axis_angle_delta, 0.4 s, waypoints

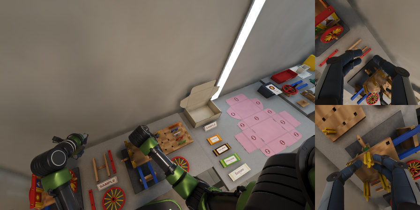R 463 1 987, -4 0 -100, -98 20 4, 23, tips 0 -21 145, 12 20 147, -12 19 146. L 443 298 1121, 32 14 -94, 84 -50 22, 26, tips 0 22 145, 12 -20 146, -12 -21 146. Base. Head -10 51. Camera 107 -12 1793, 61 -11 -78, -17 -98 0

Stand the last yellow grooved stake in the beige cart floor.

right position: 1.0 -0.5 4.1; rotation: 0.44 -0.62 -0.64 0.8; gripper: 2.9; thumb: 0.0 -0.3 0.0; index: 0.0 0.2 0.0; middle: 0.0 0.3 0.0
left position: 0.0 0.0 0.0; gripper: 2.5; thumb: 0.0 0.0 0.0; index: 0.0 0.0 0.0; middle: 0.0 0.1 0.0
base: 0.0 0.0 0.0
